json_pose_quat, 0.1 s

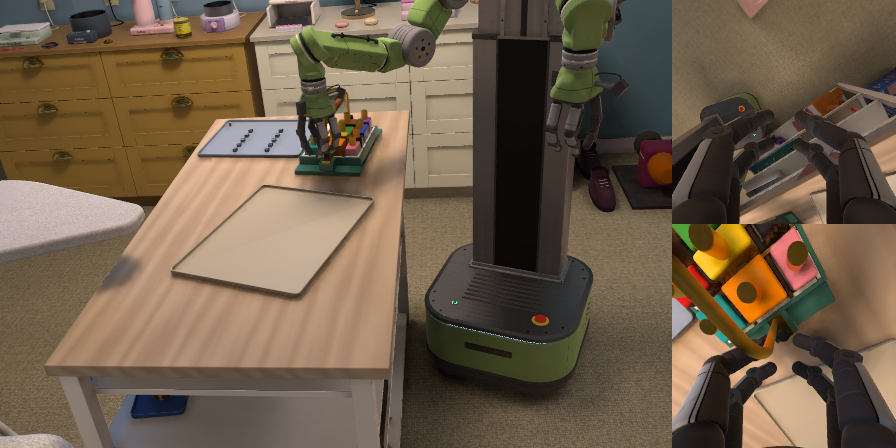R 418 -371 76, 2 -1 -100, 37 93 0, 19, tips 18 -18 146, 18 18 147, -18 17 146, -18 -17 146. L 528 239 206, 0 0 -100, 94 -34 0, 22, tips 18 19 146, 18 -19 146, -18 -19 146, -18 19 147. Base. Camera 1790 441 768, -75 -43 -49, -45 89 -9
{"right": {"position": [0.418, -0.371, 0.076], "rotation": [0.010, 0.186, 0.982, -0.002], "gripper": 0.019, "thumb": [0.018, -0.018, 0.146], "index": [0.018, 0.018, 0.147], "middle": [-0.018, 0.017, 0.146], "ring": [-0.018, -0.017, 0.146]}, "left": {"position": [0.528, 0.239, 0.206], "rotation": [0.003, 0.817, 0.576, 0.000], "gripper": 0.022, "thumb": [0.018, 0.019, 0.146], "index": [0.018, -0.019, 0.146], "middle": [-0.018, -0.019, 0.146], "ring": [-0.018, 0.019, 0.147]}, "base": [0.000, 0.000, 0.000]}

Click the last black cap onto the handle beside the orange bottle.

{"right": {"gripper": 0.014, "thumb": [0.018, -0.013, 0.146], "index": [0.018, 0.013, 0.147], "middle": [-0.018, 0.012, 0.147], "ring": [-0.018, -0.013, 0.146]}}
